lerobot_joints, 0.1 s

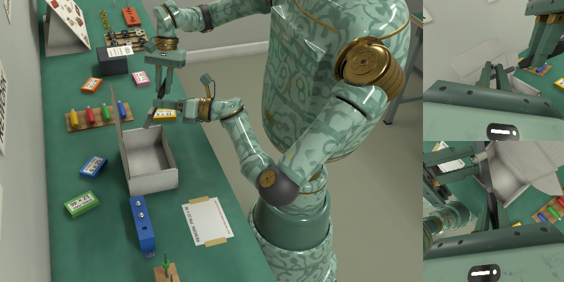R joints 45 43 -39 121 107 -119 -141, 420 -175 248, 18 29 -94, 86 -52 0, 18. L joints 49 18 -89 111 -18 -72 -107, 450 -89 261, 85 -52 -6, -47 -71 -52, 13. Torso joints 430. Base. Camera 616 899 984, -24 -72 -65, -96 29 3
{"right_j1.pos": 45.0, "right_j2.pos": 43.0, "right_j3.pos": -39.3, "right_j4.pos": 121.2, "right_j5.pos": 106.8, "right_j6.pos": -119.0, "right_j7.pos": -141.4, "right_grip.pos": 17, "left_j1.pos": 49.3, "left_j2.pos": 17.7, "left_j3.pos": -89.1, "left_j4.pos": 111.1, "left_j5.pos": -18.5, "left_j6.pos": -71.7, "left_j7.pos": -106.8, "left_grip.pos": 12, "t1.pos": 429.9, "forward.pos": 0.0, "left.pos": 0.0, "turn_left.pos": 0.0}

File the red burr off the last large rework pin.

{"right_j1.pos": 45.6, "right_j2.pos": 40.3, "right_j3.pos": -39.9, "right_j4.pos": 119.6, "right_j5.pos": 105.8, "right_j6.pos": -120.2, "right_j7.pos": -140.5, "right_grip.pos": 0, "left_j1.pos": 49.3, "left_j2.pos": 17.6, "left_j3.pos": -89.1, "left_j4.pos": 111.2, "left_j5.pos": -18.3, "left_j6.pos": -71.8, "left_j7.pos": -106.9, "left_grip.pos": 0, "t1.pos": 430.0, "forward.pos": 0.0, "left.pos": 0.0, "turn_left.pos": 0.0}
